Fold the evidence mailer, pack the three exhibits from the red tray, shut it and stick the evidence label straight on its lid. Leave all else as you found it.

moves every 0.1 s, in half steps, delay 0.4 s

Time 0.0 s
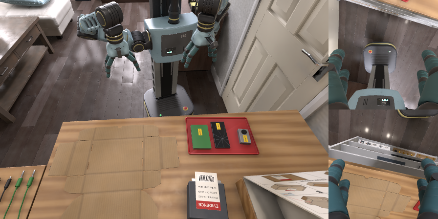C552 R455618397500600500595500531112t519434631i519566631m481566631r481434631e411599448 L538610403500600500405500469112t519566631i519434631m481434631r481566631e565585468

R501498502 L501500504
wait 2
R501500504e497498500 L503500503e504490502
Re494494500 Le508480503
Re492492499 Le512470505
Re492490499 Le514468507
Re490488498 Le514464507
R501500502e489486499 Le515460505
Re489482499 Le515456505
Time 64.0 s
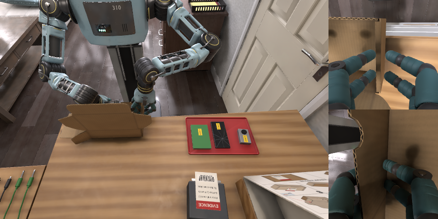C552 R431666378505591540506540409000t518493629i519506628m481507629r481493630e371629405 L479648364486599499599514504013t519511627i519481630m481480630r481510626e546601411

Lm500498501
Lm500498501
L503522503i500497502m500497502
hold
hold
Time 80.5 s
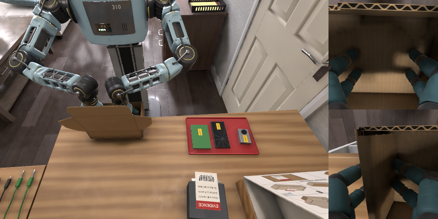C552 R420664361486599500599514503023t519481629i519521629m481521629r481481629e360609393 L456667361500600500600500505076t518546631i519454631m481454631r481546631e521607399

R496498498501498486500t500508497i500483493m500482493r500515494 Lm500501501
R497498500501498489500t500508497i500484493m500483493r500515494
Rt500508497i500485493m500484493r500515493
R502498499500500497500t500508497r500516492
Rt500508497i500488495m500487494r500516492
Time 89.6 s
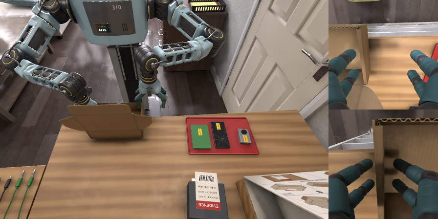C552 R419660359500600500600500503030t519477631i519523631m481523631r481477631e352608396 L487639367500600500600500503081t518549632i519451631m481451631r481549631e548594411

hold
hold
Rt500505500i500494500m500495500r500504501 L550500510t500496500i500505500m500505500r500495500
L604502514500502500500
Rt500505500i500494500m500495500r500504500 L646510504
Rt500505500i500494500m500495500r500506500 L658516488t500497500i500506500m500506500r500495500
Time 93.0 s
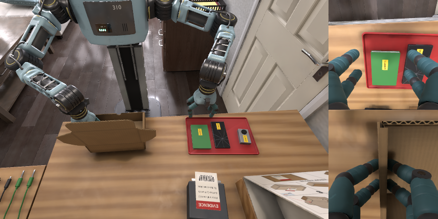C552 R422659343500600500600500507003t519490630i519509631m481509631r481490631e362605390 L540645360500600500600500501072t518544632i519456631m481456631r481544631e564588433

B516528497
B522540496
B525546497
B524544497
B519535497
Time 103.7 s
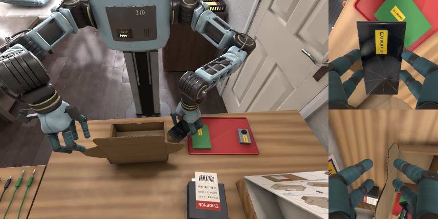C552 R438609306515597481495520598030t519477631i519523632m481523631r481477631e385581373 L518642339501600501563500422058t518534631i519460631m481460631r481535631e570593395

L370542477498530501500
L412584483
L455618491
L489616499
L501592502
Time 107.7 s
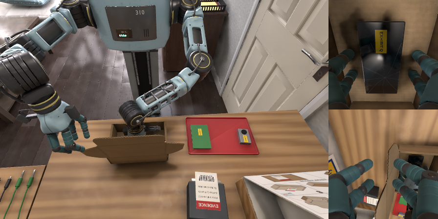C552 R438609306515597481495520598030t519477631i519523632m481523631r481477631e385581374 L474665332500600500506500400087t518551631i519448631m481449631r481551631e532602381

L555420516500492500500
L607440524500480500500
L650466527500446500500
L668484530503414500500
L671496531503390500500e625506567
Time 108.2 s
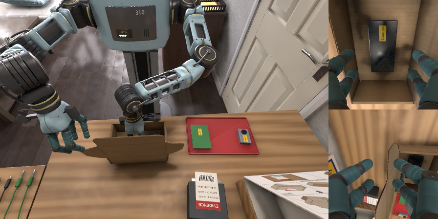C552 R438609306515597481495520598030t519477631i519523632m481523631r481477631e385581374 L475647332500600500506500400086t518551631i519448631m481449631r481551631e536594379

L671504531503380500500e615502573
L668516528503376500500e604500579
L665532524503374500500e591502582
Re500492500 L663548521503374500500
L650554519502382499500
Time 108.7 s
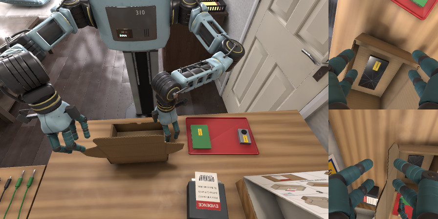C552 R438609306515597481495520598030t519477631i519523632m481523631r481477631e385581374 L508641338499600499560499420086t518551631i519448631m481449631r481551631e565594390

L607540514502416499500
L557522509
hold
L501500502
hold
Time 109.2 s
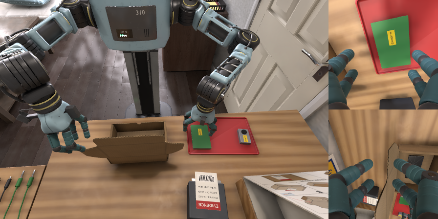C552 R438609306515597481495520598030t519477631i519523632m481523631r481477631e385580374 L538649341499600500599501486086t518551631i519448631m481449631r481551631e579594404

hold
hold
hold
L496498501
hold
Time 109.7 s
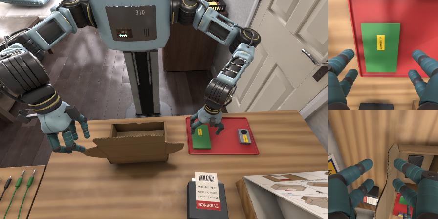C552 R438609306515597481495520598030t519477631i519523632m481523631r481477631e385580374 L543651342500600500600500498086t518551631i519448631m481449631r481551631e582594408

hold
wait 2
L497530503t500498500i500504500m500503500r500496500
L497558503t500494501i500510501m500509501r500491501
L495570504t500498500i500503500m500503500r500497500
L497560503t500501500i500498500m500498500r500502500
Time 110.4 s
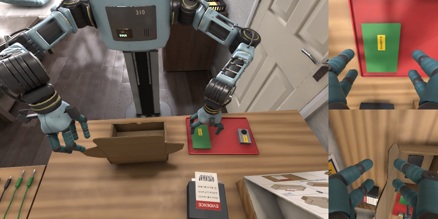C552 R438609306515597481495520598030t519477631i519523632m481523631r481477631e385580374 L542651342500600500600500498086t518551631i519448631m481449631r481551631e582594408

L500542503499498498500
L500528503
L503516503
L505510503500500500500
L508508501
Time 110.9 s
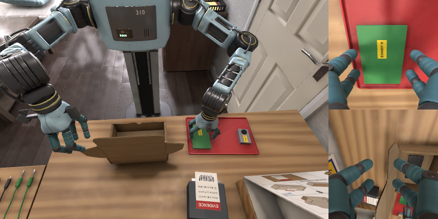C552 R438609306515597481495520598030t519477631i519523632m481523631r481477631e385580374 L542661342500600500600500498081t518549631i519452631m481452632r481547632e580597408

L508510501
hold
L503504503
hold
hold
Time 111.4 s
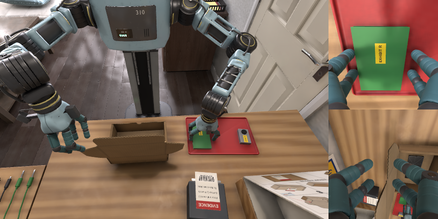C552 R438609306515597481495520598030t519477631i519523632m481523631r481477631e385580374 L543665342500600500600500499084t518550631i519449631m481449631r481549631e580599408

hold
L498500501t500496500i500505500m500504500r500496500
hold
Lt500496500
Lt500496500i500505500m500504500r500496500
Lt500496500i500505500m500504500r500496500
Lt501500500i500499500m500504500r500496500
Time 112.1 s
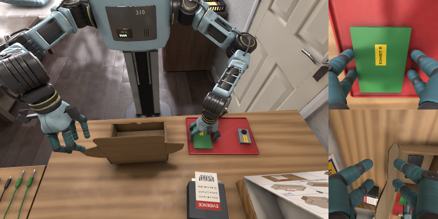C552 R438609306515597481495520598030t519477631i519523632m481523631r481477631e385580374 L543666342500600500600500499081t518548631i519451631m481450631r481548631e580599408

Lt500501500i500499500m500499500r500501500
Lt500494500i500510500m500509500r500491500
L498494501t500486499i500521499m500519499r500481499
L500488503t500481498i500529497m500528497r500472497
L500470503
L500450503m500527497
L498422501
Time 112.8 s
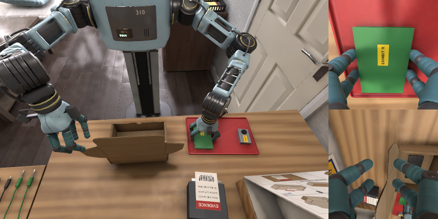C552 R438609306515597481495520598030t519477631i519523632m481523631r481477631e385580374 L543666342500600500600500499073t518544631i519455631m481454631r481544631e580599408

L498406501
L498424501
L498456501
hold
hold
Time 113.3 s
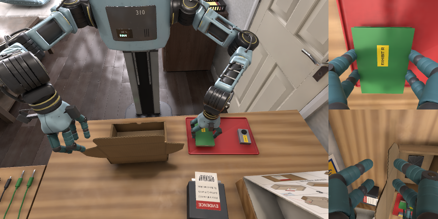C552 R438609306515597481495520598030t519477631i519523632m481523631r481477631e385580374 L543657342500600500600500499070t518542631i519456631m481456631r481542631e581597409

L500498503
hold
L472488501500522500500
L421470494500560500500
L372456488500594500500e447498432
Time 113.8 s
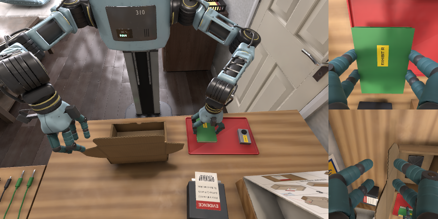C552 R438609306515597481495520598030t519477631i519523632m481523631r481477631e385580374 L543650342500600500600500499070t519542631i519456631m481456631r481542631e582594408

L345450485500614500500e427494415
L334460484500622500500e413492411
L331474481500624500500e399494413
L331486478498624501500e387492417
L332492475498622501500
L330500474498606501500
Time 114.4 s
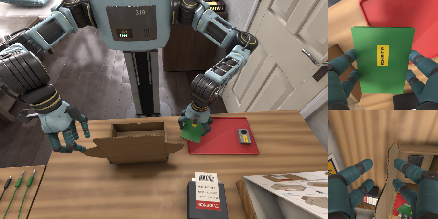C552 R438609306515597481495520598030t519477631i519523632m481523631r481477631e385580374 L524643340500600500586500449070t518542631i519456631m481456631r481542631e571594396

L331510471498576501500
L360544475497542503500
L413594485497518503500
L464618494
L493606501
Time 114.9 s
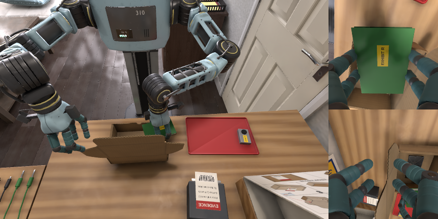C552 R438609306515597481495520598030t519477631i519523632m481523631r481477631e385580374 L492641335501600501525501403070t518542631i519456631m481456631r481542631e551592383

L503574503
L504548502
L503528503
hold
hold
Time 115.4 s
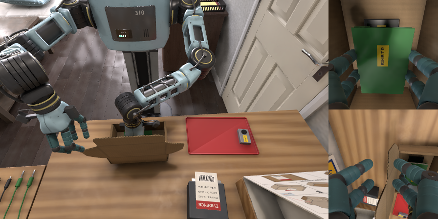C552 R438609306515597481495520598030t519477631i519523632m481523631r481477631e385580374 L474659332500600501505501400070t518542631i519456631m481456631r481542631e533599380

hold
hold
hold
L501498502
Lt500488499i500521498m500520498r500481498
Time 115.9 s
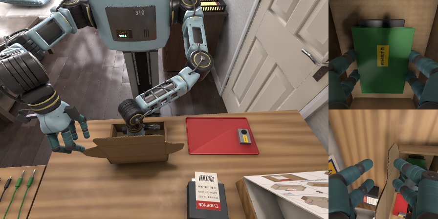C552 R438609306515597481495520598030t519477631i519523632m481523631r481477631e385580374 L474664332500600500506500400070t518542631i519456631m481456631r481542631e533601381

Lt500496500i500507500m500507500r500494500
Lt500501500i500499500m500499500r500501500
Lt500503500i500497500m500497500r500503500
Lt500505500i500495500m500495500r500505500
Lt500510500i500491500m500491500r500509500
Lt500508500
Lt500504500i500497500m500497500r500505500
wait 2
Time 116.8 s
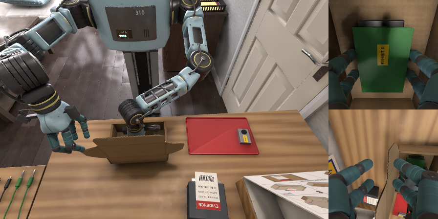C552 R438609306515597481495520598030t519477631i519523632m481523631r481477631e385580374 L474664332500600500506500400079t518547631i519452631m481452631r481547631e533601381

L501496502
L501488502
L501470502
L501434502
L501402504e510454487
L501400507
L509414511
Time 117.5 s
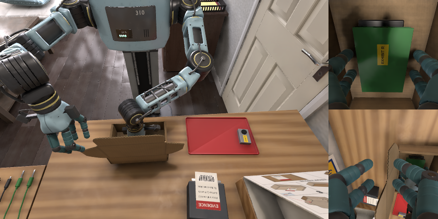C552 R438609306515597481495520598030t519477631i519523632m481523631r481477631e385580374 L474663332500600500506500400089t518553631i519447631m481447631r481553632e533600380

L554436517502496499500
L606450523502490499500
L651470529502472499500
L671486531502454499500
L676498531503438500500
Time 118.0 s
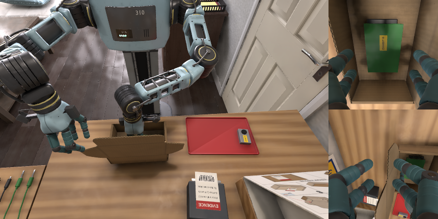C552 R438609306515597481495520598030t519477631i519523632m481523631r481477631e385580374 L474648332500600499506499400089t518553631i519447631m481447631r481553632e536594379

L676502531503432500500
L675508527503432500500e610494582
L676514518502432499500e594490583
L676518513502432499500e579488580
L675520508502430499500e565488576
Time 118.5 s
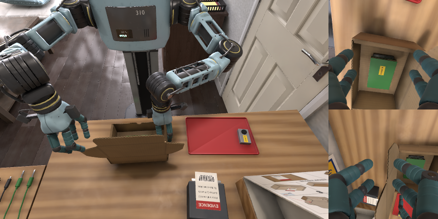C552 R438609306515597481495520598030t519477631i519523632m481523631r481477631e385580374 L505641337499600499532499405089t518553631i519447631m481447631r481553632e565593390

L675522508502432499500
L674522507502432499500
L674522507500432497500
L673522505500432497500
L673522505500432497500
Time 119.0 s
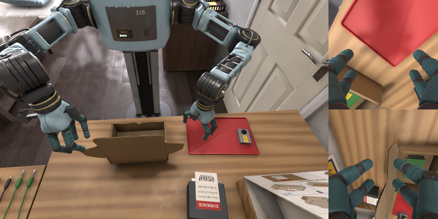C552 R438609306515597481495520598030t519477631i519523632m481523631r481477631e385580374 L538644340499600500570500428089t518553631i519447631m481447631r481553632e580591404

L663520506500436497500
L616514506499454498500
L562506505
hold
L501498502
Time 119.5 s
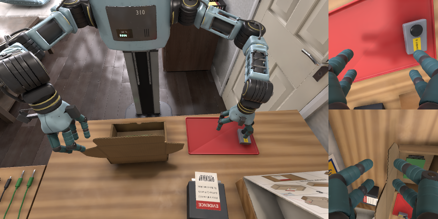C552 R438609306515597480495520598030t519477631i519523632m481523631r481477631e385580374 L574649340499600500595501470089t518553631i519447631m481447631r481553632e587590416

hold
hold
L498504501t500487500i500512500m500512500r500489499
L498510504
L498516504t500488500i500511500m500511500r500489500
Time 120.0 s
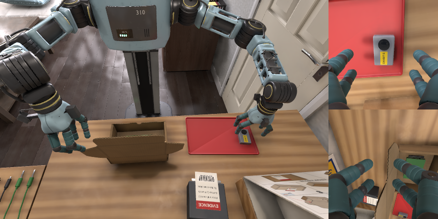C552 R438609306515597480495520598030t519477631i519523632m481523631r481477631e385580374 L589651341499600500600501490089t518553631i519447631m481447631r481553632e588589418

L498518504i500511500m500511500r500489500
L498518504t500495500i500505500m500505500r500495500
L498516504t500495500i500505500m500505500r500495500
L498516504t500498500r500497500
L500516506t500493500i500512499m500512499r500488499
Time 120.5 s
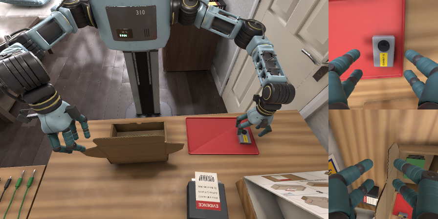C552 R438609306515597481495520598030t519477631i519523632m481523631r481477631e385580374 L590653341500600500599500490065t519540631i519458631m481458631r481542631e588590418

L500518506t500497500i500505500m500505500r500495500
L500520506t500491499i500513498m500513498r500487498
L500532503t500502500i500496500m500496500r500504500
L500544503
L498544501
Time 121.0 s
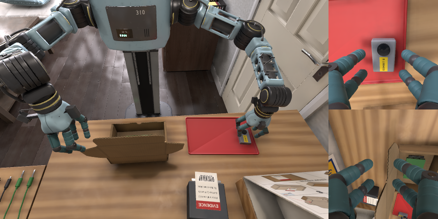C552 R438609306515597481495520598030t519477631i519523632m481523631r481477631e385580374 L590657342500600500599500490046t519532631i519469631m481469631r481531631e588591418

L497534503
L497518503t500501500
hold
hold
Lt500502500
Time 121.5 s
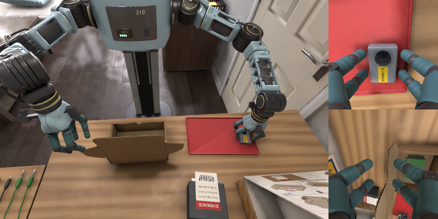C552 R438609306515597481495520598030t519477631i519523632m481523631r481477631e385580374 L590664342500600500599500490051t519534631i519467631m481466631r481534631e587593417

L500500503500498500500
hold
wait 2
Lt500496500i500505500m500505500r500495500
hold
Lt500495500
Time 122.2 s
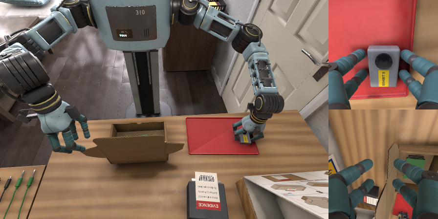C552 R438609306515597481495520598030t519477631i519523632m481523631r481477631e385580374 L590666342500600500600500491051t518533631i519466631m481465631r481534631e587594417

Lt500495500i500505500m500505500r500495500
Lt500495500i500505500m500505500r500495500
Li500505500m500505500
Lt500498499i500504499m500504499
Lt500492498i500514497m500514497r500487497
Lt500486496i500523493m500523493r500478493
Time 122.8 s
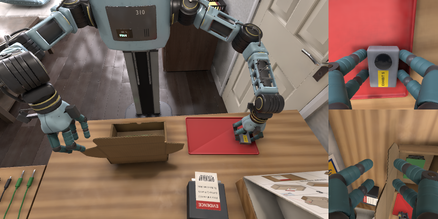C552 R438609306515597480495520598030t519477631i519523632m481523631r481477631e385580374 L590666342500600500600500491044t518530631i519469631m481469631r481530631e587594417

Lt500484496i500526492m500525492r500475492
Li500525492
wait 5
L498498501
L498492501e500490494
L498480501e502488496
L498460501
L498434501
L498408501
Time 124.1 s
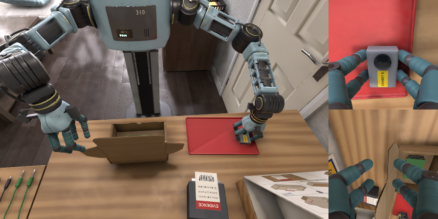C552 R438609306515597481495520598030t519477631i519523632m481523631r481477631e385580374 L590666342500600500600500491039t518527630i519471631m481472631r481527631e587594417

L498412501
L497440503
L497472503
hold
hold
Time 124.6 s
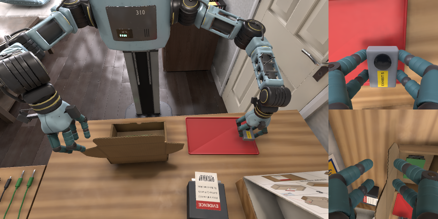C552 R438609306515597481495520598030t519477631i519523632m481523631r481477631e385580374 L590655342500600500600500491039t518527630i519471631m481472631r481527631e588590418

hold
L450492500500498500500
L399486499500496500500
L358480497500496500500
L347478496500494500500
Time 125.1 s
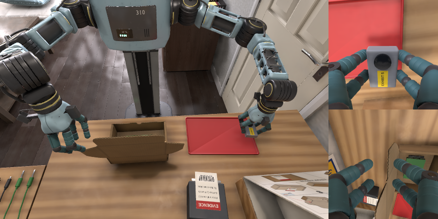C552 R438609306515597481495520598030t519477631i519523632m481523631r481477631e385580374 L590650342500600500600500491039t518527630i519471631m481472631r481527631e589588419

L344478496500494500500e478510459
L346480498500494500500e471508448
L346480498501494502500
L346480498501494502500
L344480496501494502500
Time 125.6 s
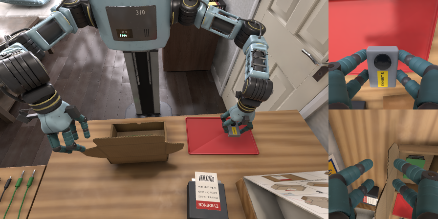C552 R438609306515597481495520598030t519477631i519523632m481523631r481477631e385580374 L568647341500600500600500494039t518527630i519471631m481472631r481527631e588590416

L344480496500494500500
L346484495498494501500
L346486492498494501500
L346490486500494503500e405508423
L347492481500494503500e398502427
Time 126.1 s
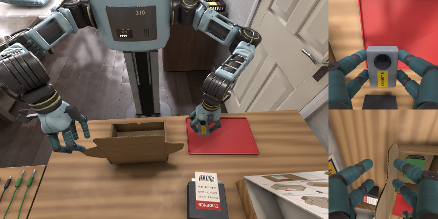C552 R438609306515597481495520598030t519477631i519523632m481523631r481477631e385580374 L533643340501600500600499499039t518527630i519471631m481472631r481527631e578593402

L348494479500494500500
L348498479498494501500
L349504477498496501500
L357520475
L394556480498498501500
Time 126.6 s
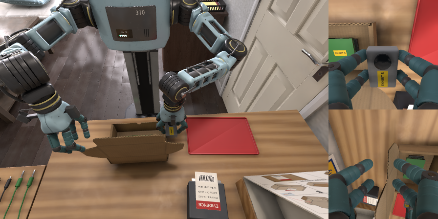C552 R438609306515597481495520598030t519477631i519523632m481523631r481477631e385580374 L501641337500600501600500503039t518527630i519471631m481472631r481527631e558594386

L437590488
L473596496
L494582500
L503556500
L504536502
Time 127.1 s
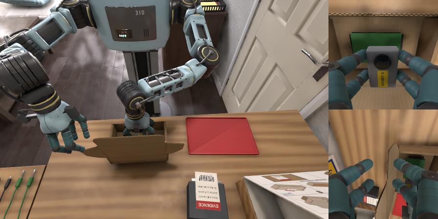C552 R438609306515597481495520598030t519477631i519523632m481523631r481477631e385580374 L476646332501600501600499506039t518527630i519471631m481472631r481527631e537595379

L503518500
hold
hold
hold
L503498503
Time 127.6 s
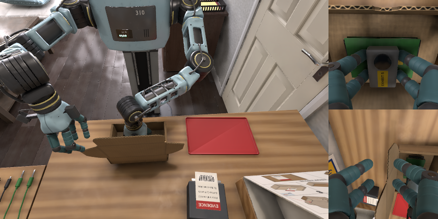C552 R438609306515597481495520598030t519477631i519523632m481523631r481477631e385580374 L474661332500600501600500506039t518527630i519471631m481472631r481527631e532602381

hold
Lt500492498i500513497m500513497r500488497
Lt500499500i500499500m500499500r500499500
Lt500502500i500498500m500498500r500502500
Lt500504500i500496500m500496500r500504500
Lt500508500i500494500m500494500r500508500
Lt500508500i500494500m500494500
Lt500505500i500497500m500496500
hold
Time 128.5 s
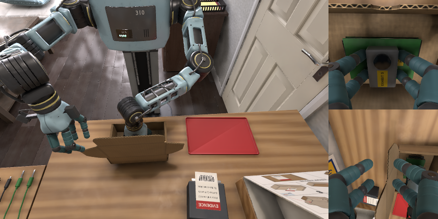C552 R438609306515597481495520598030t519477631i519523632m481523631r481477631e385580374 L474661332500600500600500506042t518528631i519469631m481470631r481528631e533602381

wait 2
L500492503
L500482503
L501454502e503476492
L501416502
L503402503
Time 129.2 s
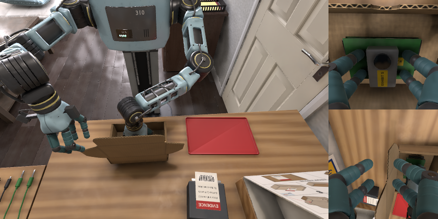C552 R438609306515597481495520598030t519477631i519523632m481523631r481477631e385580374 L474661332500600500600500506056t518536630i519464631m481464631r481536631e533602381

L501416507
L513436512497518500500
L538440517492550497500
L562436521486578496500
L576432524485596495500
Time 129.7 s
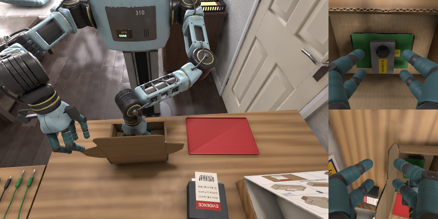C552 R438609306515597481495520598030t519477631i519523632m481523631r481477631e385580374 L474648332500600500600500506056t518536630i519464631m481464631r481536631e534596379

L581428521485602495500
L580426516484604493500e590460528
L582422506484602493500
L581420497484602493500
L582416485485602495500
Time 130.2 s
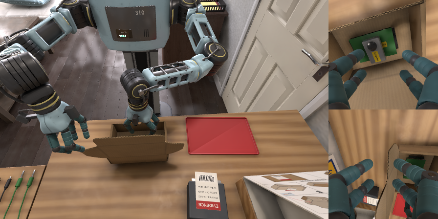C552 R438609306515597481495520598030t519477631i519523632m481523631r481477631e385580374 L482636334500600493596498471056t518536630i519464631m481464631r481536631e545592380

L582414480483604496500
L577424464485590495500
L563442436488570495500
L548464399492544497500
L533482369
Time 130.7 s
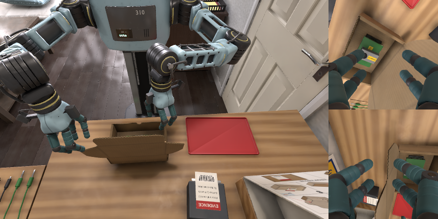C552 R438609306515597481495520598030t519477631i519523632m481523631r481477631e385580374 L498620334495598482551487415056t518536630i519464631m481464631r481536631e562584387

L521494380
L512500424
hold
L502500496
hold
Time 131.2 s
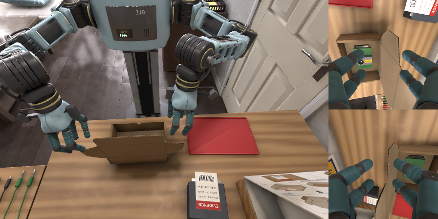C552 R438609306515597480495521598030t519477631i519523632m481523631r481477631e385580374 L511609319487597480506480402056t518536630i519464631m481464631r481536631e563579387

hold
hold
hold
L498500501
hold
